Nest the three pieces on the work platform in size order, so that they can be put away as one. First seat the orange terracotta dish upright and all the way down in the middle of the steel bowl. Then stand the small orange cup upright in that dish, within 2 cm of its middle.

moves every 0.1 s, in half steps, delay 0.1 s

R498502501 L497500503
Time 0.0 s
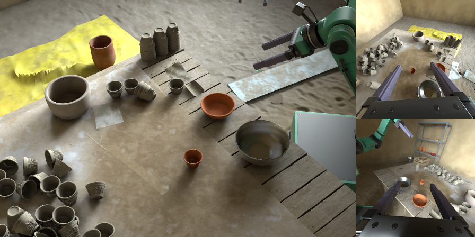C546 R560719602476525406403494523080e637739665 L549690488426561529538501593080e628713452

R498496501 L497494503
R499482506e500480500 L498480504e500484500
R499466506e500464500 L499464506e497470500
R498460504e500456500 L498458504e497464500
R498464501e500458500 L497462503e496470501
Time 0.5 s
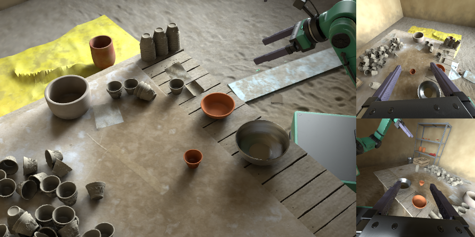C546 R560711602476525406403493523080e637733665 L549682488426560529538501593080e628706452

R498476501e500470500 L498476501e494482499
hold
R497502500 L497500500
hold
L497498503
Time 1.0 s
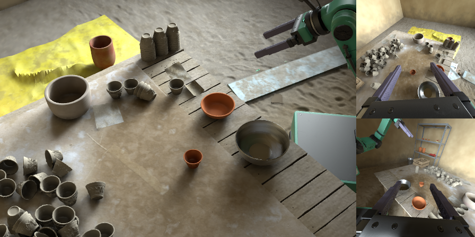C546 R560709602476525406403494523080e637729665 L549681488426561529538501593080e628703452

hold
L497502505500500500496
L496510508502498499500
L496526514502496496491
L492550525505492493500
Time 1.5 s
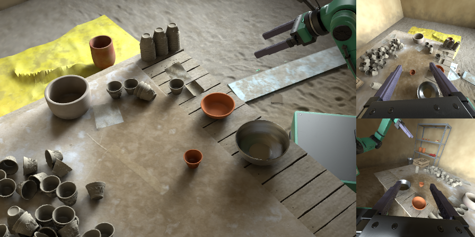C546 R560709602476525406403493523080e637729665 L548683489426561529536500593071e627705452

R498502504 L488570536507488489496
L486582543510484487500
L487588547510484487496
L489590546510484487500
L489590546511484485496
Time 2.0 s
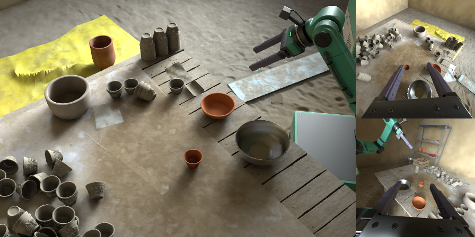C546 R560709602476525406403494523080e637729665 L546708501430568523520488597059e624718454

L487592547513484487500
L487592547510484487495
L487590547510486487500
L487590547510486487496
L487590547511484488500e494520508
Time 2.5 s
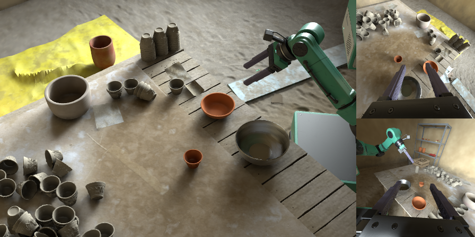C546 R560709602476525406403493523080e637729665 L543730512435573521505478597050e623724456

L487588547511484488496e488520510
L489588549511484485500e482528515
L487590547511484485495e478540524
L486590548511484488500
L487590547511484488496
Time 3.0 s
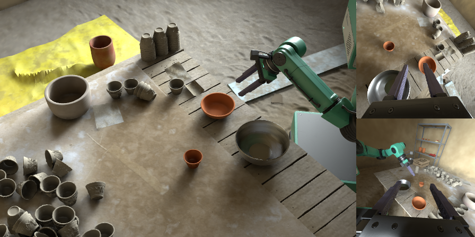C546 R560709602476525406403494523080e637729665 L541755524442579519487468594041e618733462

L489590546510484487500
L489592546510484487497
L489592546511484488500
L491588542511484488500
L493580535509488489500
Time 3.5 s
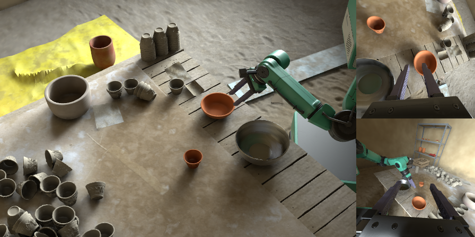C546 R560709602476525406403494523080e637729665 L538779536449584518469462587034e614746473

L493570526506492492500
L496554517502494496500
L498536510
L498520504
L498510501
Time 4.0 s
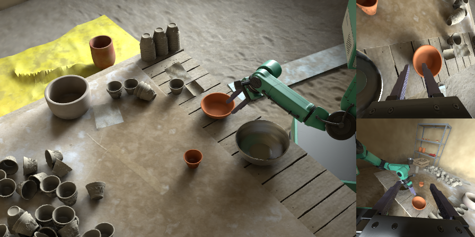C546 R560709602476525406403493523080e637729665 L538792540451585518463461585034e615751477

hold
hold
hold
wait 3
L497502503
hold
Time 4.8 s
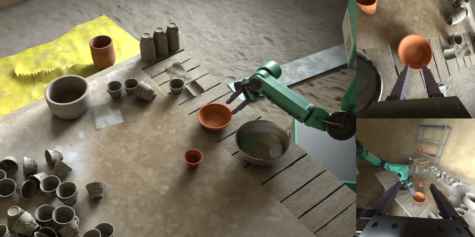C546 R560709602476525406403494523080e637729665 L537793540451585518463461585034e615751477

hold
hold
L498502488
L494506474
L488514455
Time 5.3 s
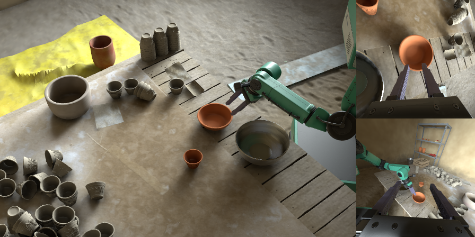C546 R560709602476525406403493523080e637729665 L537793538451585518463461585034e615750476

L483522442
L479536450
L477546470
L478546490500500500500
L481540503
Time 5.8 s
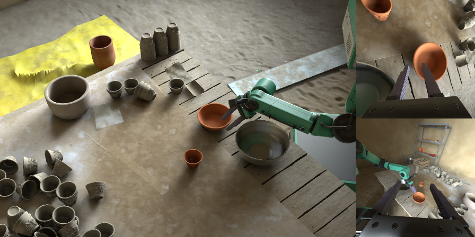C546 R560709602476525406403494523080e637729665 L531802527452586518464461585034e618749473

L485528504
L490518503
hold
hold
hold
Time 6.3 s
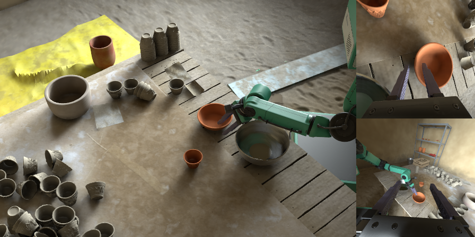C546 R560709602476525406403493523080e637729665 L529807528451585518464461585034e617751476

L498502501500500500466
hold
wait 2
L501502502
hold
L500498503
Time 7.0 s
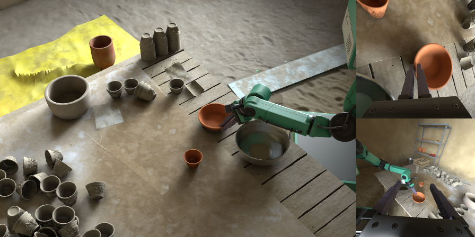C546 R560709602476525406403494523080e637729665 L529806528451585519463461584006e617751476

L498490501
L498470501
L498442501
L502422499
L506412492
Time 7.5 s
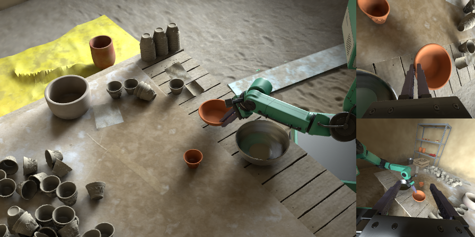C546 R560709602476525406403494523080e637729665 L529795527451585518464461585006e615748473

L519416479500504500500
L530428464500510500500e525462455
L543450449499516498500
L554470437496518498500
L554484437497518500500e568422441
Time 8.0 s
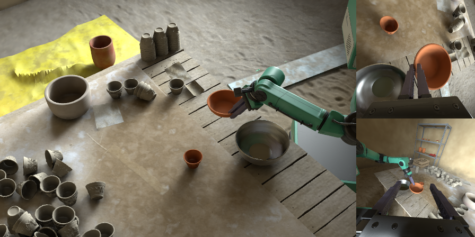C546 R560709602476525406403494523080e637729665 L539779515454586522472463589006e624735460

L550492445497518500500e571456464
L546496449496518498500e571502488
L549500441496518498500
L556502430497518500500
L559508430497518500500
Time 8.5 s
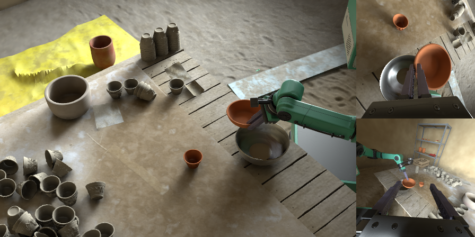C546 R560709602476525406403494523080e637729665 L555778497459587528490465593006e644734456

L552516438496516498500
L537522456496510498500
R497502503 L521524475499504498500
L510520487500502500500
hold
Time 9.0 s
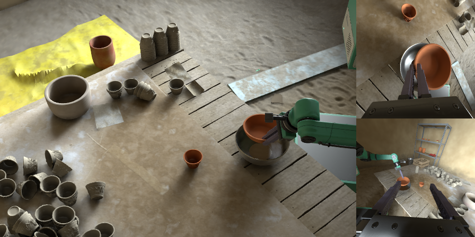C546 R560709602476525406403494523080e637729665 L562782488461587529497467594006e655738460

L500504500
hold
L498500501
hold
L498500501
L500510503502500499500
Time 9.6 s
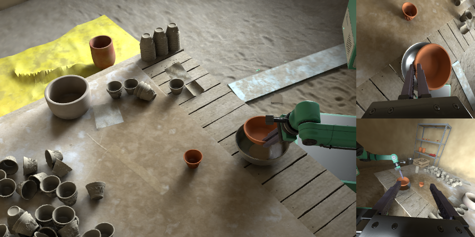C546 R560709602476525406403494523080e637729665 L562783488461587529497467594006e655738460

L498524504504500499500
L498542507504500499500
L498558507504500499500
L498562504504500499500
L500558503
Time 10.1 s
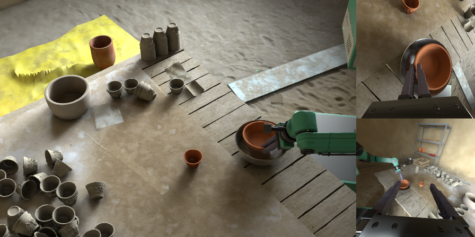C546 R560709602476525406403494523080e637729665 L561797489463587533496463593006e655741461

L500546503
L500534503
L501520502
L498510501
hold
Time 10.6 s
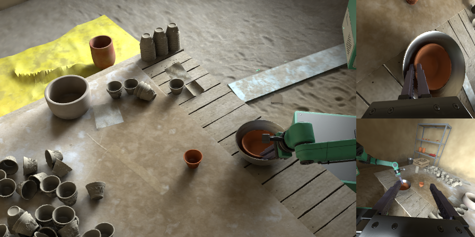C546 R560709602476525406403493523080e637729665 L561803489463587533497463593006e654743463

hold
hold
L500502503500500500510
L499500506500500500506
hold
hold
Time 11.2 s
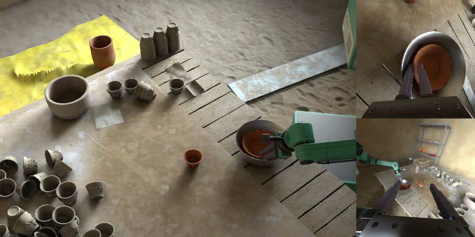C546 R560709602476525406403494523080e637729665 L561803489463587533496463593012e654743463

hold
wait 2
L502496499
L503490497
L509474495
L510456494500500500512
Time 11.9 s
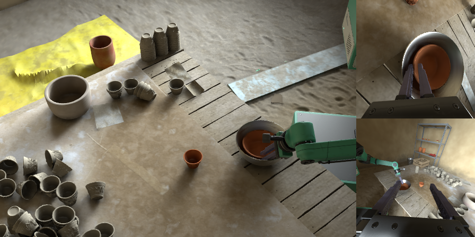C546 R560709602476525406403494523080e637729665 L563799488463587533496463593012e656742462

L504438492
L491428495496502501521
L462436498491506505500
L432454500488508510513
L408476502486512514500
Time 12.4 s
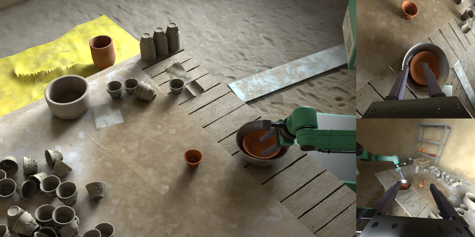C546 R560709602476525406403494523080e637729665 L553784487459587529503469595051e650737458

L395492502483514517514
L395500502483514517500
L399502501483512517515
L401502497483512517500e429504515
L398502496481512518500e433534532
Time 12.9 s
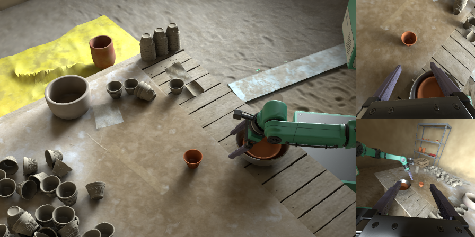C546 R560709602476525406403493523080e637729665 L529784487451584522517484597080e627731457

L399508504484512518500
L406514506483512517500
L424520506486510514500
L448526507492506509500
L471524506495504504500
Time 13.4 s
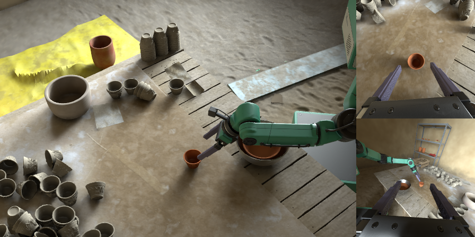C546 R560709602476525406403494523080e637729666 L507787488442580517527499596080e613739468

L488516505497502503500
L494508502
hold
hold
L500502503
hold
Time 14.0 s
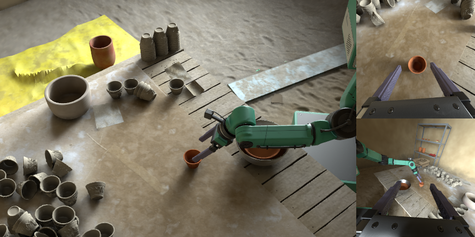C546 R560709602476525406403494523080e637729665 L505789488441579517528500596080e612740470

hold
L497510503
L494520505
L488534507
L482546510
L482550510
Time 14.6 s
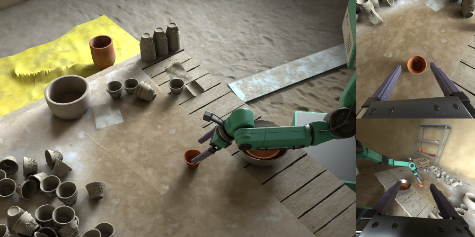C546 R560709602476525406403493523080e637729665 L504795489441579517528500596080e609743473

L482544510
L484538508
L487530506
L491520505
L493510504
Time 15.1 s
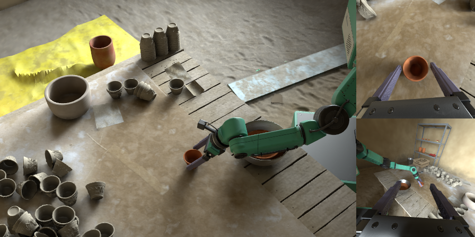C546 R560709602476525406403494523080e637729666 L500805491442579517528500596080e605745480

hold
L498502501
hold
hold
L500500500500500500475
hold
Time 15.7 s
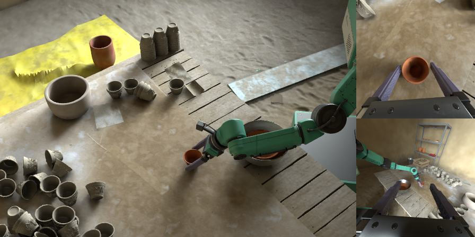C546 R560709602476525406403494523080e637729666 L499806491441579517528500596080e605745480

hold
L500502503
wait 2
L500500503
L500492503
L498478501
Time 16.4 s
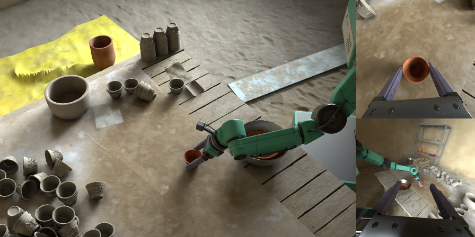C546 R560709602476525406403494523080e637729665 L499805491441579517528500596066e605745480

L501452502
L505426503
L517412504500502500500
L532412510500506500500
L555428516502514499500e544482456
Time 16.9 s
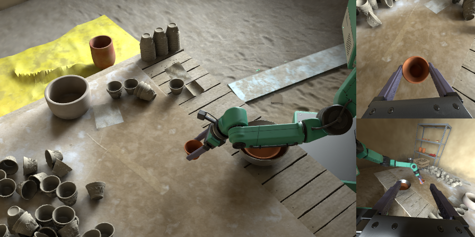C546 R560709602476525406403494523080e637729665 L502788492441579517528500596066e609739471

L578448521500522497500
L594472526500528497500
L602488529502530499500
L601498530502528499500e578466459
L598500533502528499500e576492478
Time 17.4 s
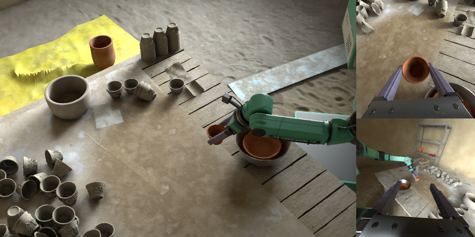C546 R560709602476525406403493523080e637729665 L528778498447579531550500587066e627731457

L599502532502528499500e581518495
L604504528499528498500
L599508522499526498500
L589514519500524500500
L565522516502518499500
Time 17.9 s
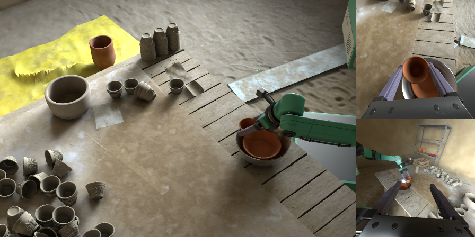C546 R560709602476525406403494523080e637729665 L552779503455579541568500573066e649737458

L542526509500510497500
L519522505499506498500
L507512502
L501506502500500500500
hold
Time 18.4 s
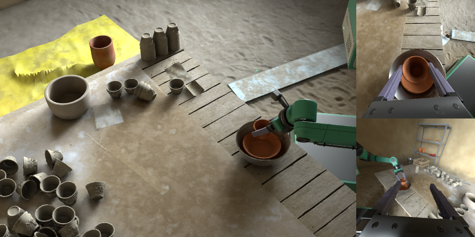C546 R560709602476525406403494523080e637729665 L561784505459579545574500568066e654738460

hold
L500510500
L500524500
L500542500
L502556499
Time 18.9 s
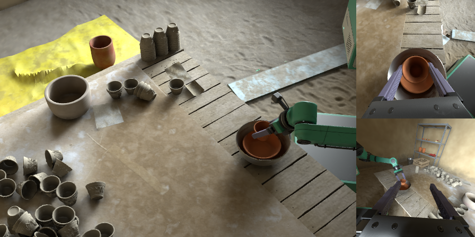C546 R560709602476525406403493523080e637729665 L561787505459579545573500568066e655740460

L500558500
L500554500
L500542500
L498528501
L498518501
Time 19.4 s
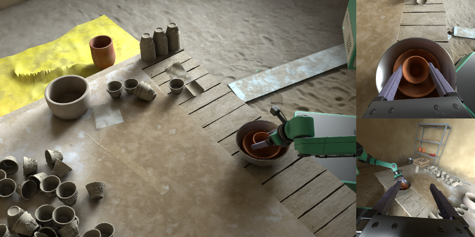C546 R560709602476525406403493523080e637729665 L561802504458579545573500568066e655743463

L500510503
hold
hold
L498500501500500500510
hold
hold
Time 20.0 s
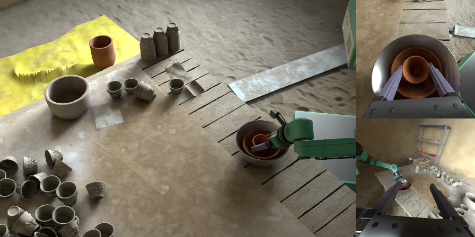C546 R560709602476525406403494523080e637729665 L561803504458579545573500568067e655743463

hold
L500500500
L502494499
L503484497500500500504
L506466495
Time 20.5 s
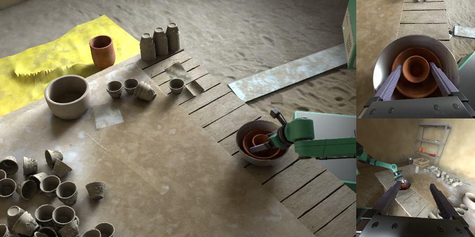C546 R560709602476525406403494523080e637729665 L562800504458579545573500568080e656743463

L509448492
L514436488499500498500
L516426484
L519422482
L519424482e522500508
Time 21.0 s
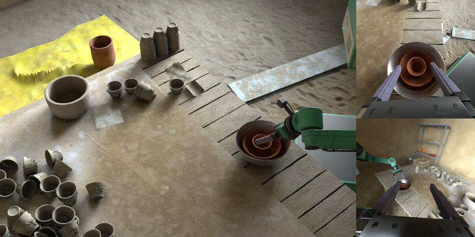C546 R560709602476525406403494523080e637729665 L566783500458579544573500568080e661737461

L514442488e514516514
L508464494e506514510
L502482496
hold
hold
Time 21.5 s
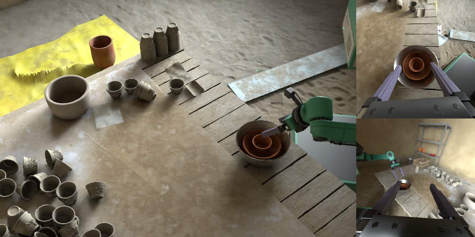C546 R560709602476525406403494523080e637729665 L568773497458579544573500568080e662739462

hold
hold
hold
hold
hold
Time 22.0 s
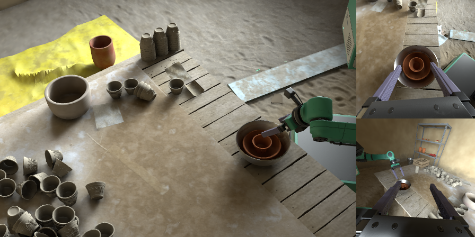C546 R560709602476525406403494523080e637729665 L568774497459579545573500568080e662739462

hold
hold
hold
hold
hold
